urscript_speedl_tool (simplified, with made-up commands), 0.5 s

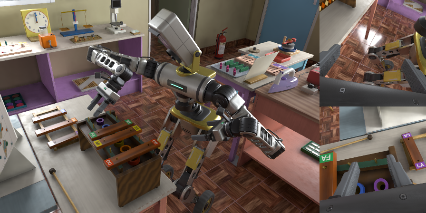R -262 606 910, -60 67 -44, -59 0 81, 50. L 201 640 838, -64 52 56, 64 -3 77, 110. Base. Camera 1599, 2 53 85, 100 -4 0

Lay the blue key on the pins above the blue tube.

right: speedl(in_tool([0.035, 0.228, 0.051, -0.01, 0.00, 0.01]), a=5)
right: rq_move(140)
left: speedl(in_tool([0.000, 0.000, 0.000, 0.00, 0.00, 0.00]), a=5)
left: rq_move(0)
set_base([0.000, 0.000, 0.000])
